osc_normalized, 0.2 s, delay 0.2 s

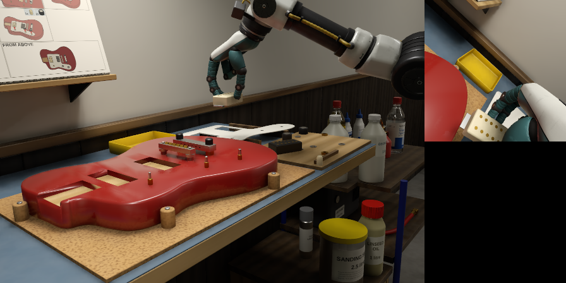R 510 -433 148, 0 0 -100, 95 -31 0, 33, tips 15 23 124, 23 70 126, 6 70 125, -11 42 56, -22 42 51. Base. Camera 276 442 258, 29 -93 -24, -96 -29 -4

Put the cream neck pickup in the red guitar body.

[0.103, 0.193, -0.002, 0.000, 0.004, 0.222, 0.63, 0.000, 0.000, 0.000, 0.000, 0.000, 0.000, 0.000, 0.000, 0.000, 0.000, 0.000, 0.000, 0.000, 0.000, 0.000, 0.000, 0.000, 0.000]
